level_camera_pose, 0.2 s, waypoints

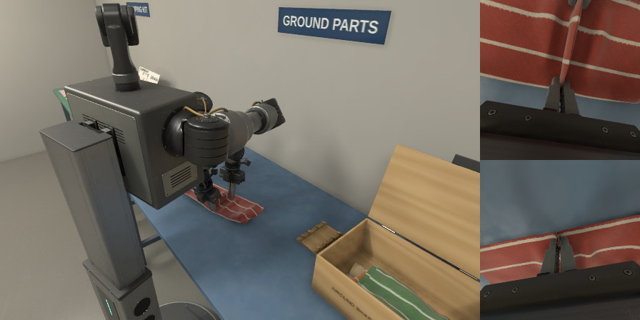R -50 787 1081, -7 99 -9, 79 0 -62, 5. L -127 787 981, 16 97 20, 78 0 -62, 4. Base. Camera 803, -1 49 87, 100 1 0
R488697520493599491579500438005 L468697495516597520578500438004 B500500500

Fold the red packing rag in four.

R488698520493599491579500438007 L468697495516597520578500438000
